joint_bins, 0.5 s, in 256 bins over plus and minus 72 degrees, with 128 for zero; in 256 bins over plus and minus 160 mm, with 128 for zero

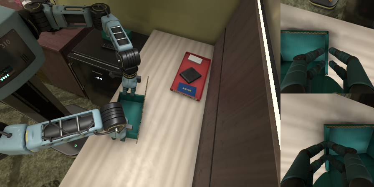R joints 89 4 -91 45 96 -85 -63, 591 -24 944, -2 12 -99, -24 96 12, 0, tips 19 -4 130, 19 5 130, -19 5 130, -19 -5 130. L joints 89 35 -90 80 -91 90 149, 545 174 954, -1 0 -100, -23 97 0, 8, tips 19 11 131, 19 -13 131, -19 -11 131, -19 11 131. Torso joints 692. Base. Camera 711 -170 1534, -17 51 -84, 93 37 4

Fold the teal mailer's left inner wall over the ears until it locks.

128 128 128 128 128 128 128 0 128 128 128 128 128 128 128 128 128 128 128 128 127 128 128 128 128 127 128 0 128 125 128 128 131 128 128 131 128 128 124 128 128 128 128 128
